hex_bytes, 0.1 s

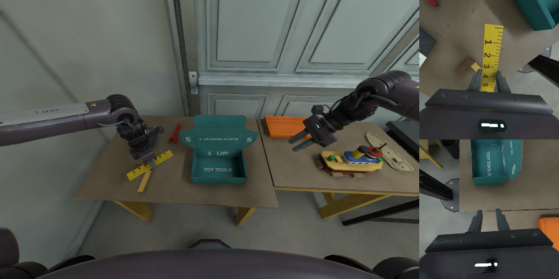R 339 436 350, -50 87 0, 0 0 100, 30. L -255 527 325, -1 100 0, 63 1 -78, 31. Base. Head 0 49. Camera 662, 0 75 66, 100 0 0

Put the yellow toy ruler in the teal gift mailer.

7FB7FF7FE800800800BA79148D77F67F88118D4CAA800800800800800
